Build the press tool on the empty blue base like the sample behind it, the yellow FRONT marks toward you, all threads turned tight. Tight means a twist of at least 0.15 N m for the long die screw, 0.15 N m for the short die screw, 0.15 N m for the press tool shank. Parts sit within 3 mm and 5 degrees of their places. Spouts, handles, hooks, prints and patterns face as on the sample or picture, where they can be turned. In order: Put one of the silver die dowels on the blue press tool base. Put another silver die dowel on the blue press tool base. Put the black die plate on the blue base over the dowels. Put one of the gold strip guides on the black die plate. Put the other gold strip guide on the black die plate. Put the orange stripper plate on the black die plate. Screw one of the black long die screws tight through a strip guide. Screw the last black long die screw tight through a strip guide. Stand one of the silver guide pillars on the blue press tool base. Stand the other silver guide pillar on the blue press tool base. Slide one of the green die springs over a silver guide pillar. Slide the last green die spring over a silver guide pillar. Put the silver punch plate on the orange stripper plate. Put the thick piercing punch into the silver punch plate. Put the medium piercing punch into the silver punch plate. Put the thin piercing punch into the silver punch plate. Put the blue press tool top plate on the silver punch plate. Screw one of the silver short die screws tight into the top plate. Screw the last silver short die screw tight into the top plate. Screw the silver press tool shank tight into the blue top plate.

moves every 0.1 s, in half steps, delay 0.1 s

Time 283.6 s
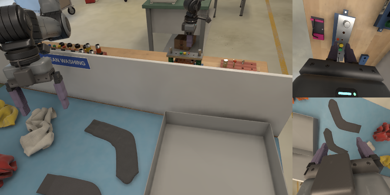C541 R425586345504597476401500484094e406566440 L552636512499600499466498406024e600507520

L606512485
L606522485502500499500
L607526484
L607526484
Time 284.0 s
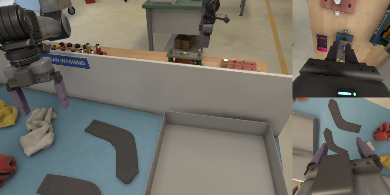C541 R425586345504597476401500484094e406566440 L575639509500600500466500406028e603498513

L607526487
L606528485
L601530486
L593538488
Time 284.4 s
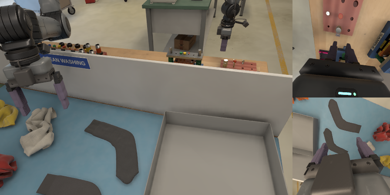C541 R425586345504597476401500484094e406566440 L599645506500600500466500406028e603499513

L583546488
L557550491
L533546494
L516536498
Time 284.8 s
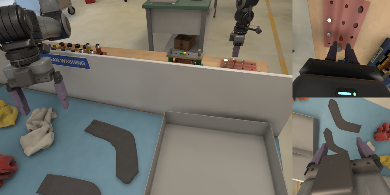C541 R425586345504597476401500484094e406566440 L614655503500600500466500406028e600510518

L507524499
L503514500
hold
L500502500
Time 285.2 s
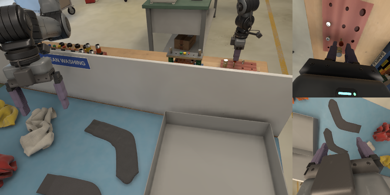C541 R425586345504597476401500484094e406566440 L616660503500600500466500406028e598518519

hold
hold
hold
L502510499
L502518499
